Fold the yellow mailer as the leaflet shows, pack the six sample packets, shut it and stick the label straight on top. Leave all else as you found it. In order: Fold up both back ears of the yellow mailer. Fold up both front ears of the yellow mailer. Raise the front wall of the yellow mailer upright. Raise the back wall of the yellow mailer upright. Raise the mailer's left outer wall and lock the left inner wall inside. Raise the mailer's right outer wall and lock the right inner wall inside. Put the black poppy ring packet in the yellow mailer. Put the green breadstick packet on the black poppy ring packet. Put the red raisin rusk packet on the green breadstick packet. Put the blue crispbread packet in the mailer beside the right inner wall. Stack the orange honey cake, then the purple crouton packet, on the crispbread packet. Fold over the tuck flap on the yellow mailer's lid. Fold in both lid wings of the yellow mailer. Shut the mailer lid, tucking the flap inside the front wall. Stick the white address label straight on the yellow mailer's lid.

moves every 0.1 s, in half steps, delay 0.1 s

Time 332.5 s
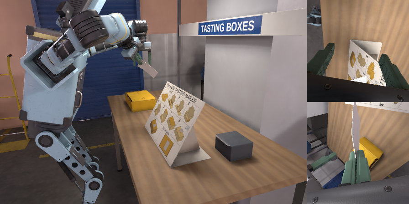C518 R481533533536577553458564436000e451491425 L480540562500600500598500518080e445503626

B490523511
B492520510
B493517508
B494513506
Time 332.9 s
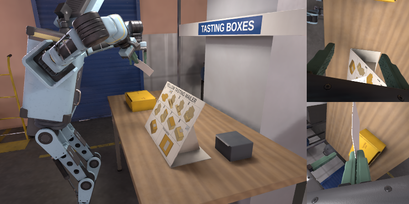C518 R475533545534577555460564435000e448491437 L473540574500600500598500521080e436503638

B496510505
B497507504
B499504502
hold
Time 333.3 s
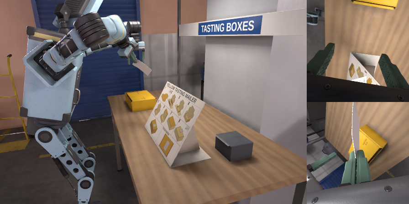C518 R473533550533577555461564434000e447491443 L470540579500600500597500523080e431503643

hold
hold
hold
hold
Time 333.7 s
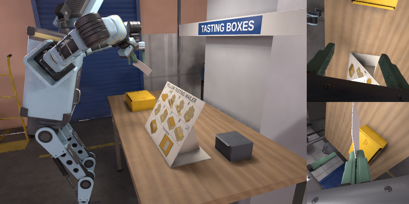C518 R474534550533577555461564434000e447491443 L471541578500600500597500523080e431503643

hold
hold
hold
R493526537509500497500 L499522540500498500487
R487554573517502495500 L499544581500498500474
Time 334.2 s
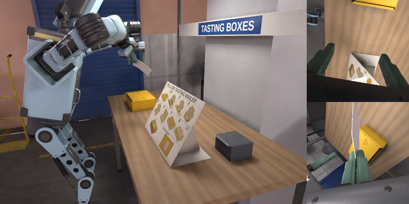C518 R473534550533577555461564434000e447491443 L471541579500600500597500523080e431503643

R483566593519500493500 L498554600
R482562594520500492500 L498552600500498500475
R480562587523500492500 L499552595500496500500e457528571
R481562584524500494500 L499552592500496500487
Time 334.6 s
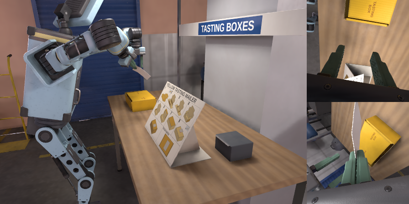C518 R471544566536569563463573442000e458496456 L470549595500600500597500524047e425511659

R480562587523500495500 L497550593
R480562590521500494500 L497552596500498500487
R482564589521500494500 L499552598500496500500
R482564586521500494500e513604578 L499552595500496500485
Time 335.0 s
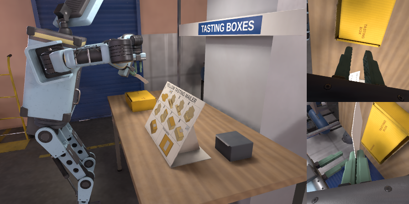C518 R465560587539555574467583456000e467515473 L470562618500600500596500526016e414517672

R482562586521500494500e501604576 L499552595e452518540
R483562584521502494500e489606573 L499552595501498499500
R482564586521500494500e480606572 L499552598501496499500
R482566586521500494500e470604567 L497552596
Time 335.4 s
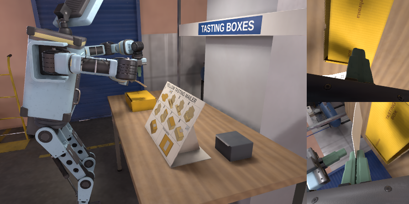C518 R461573605541541582471591470000e468537490 L469573639500600500596500528000e404522681

R482564586521500494500e460600565 L497550596500498500500
R484558579520500492500e454590560 L499546589500498500500
R490540548511500495500 L497532555501498501500
R498514516504500499500
